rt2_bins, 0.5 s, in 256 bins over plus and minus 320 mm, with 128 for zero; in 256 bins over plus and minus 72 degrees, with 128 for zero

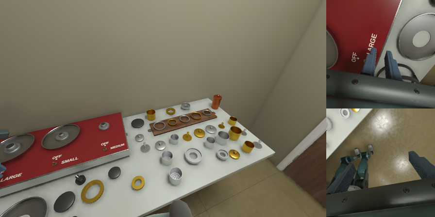R 358 -400 384, 0 0 -100, 0 -100 0, 110. L 274 592 131, 0 -1 -100, -84 -55 0, 19. Base. Camera 115 9 571, 79 8 -60, 11 -99 0

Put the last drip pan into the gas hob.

0 128 128 128 128 128 128 0 115 110 99 130 128 128 212 128 128 128
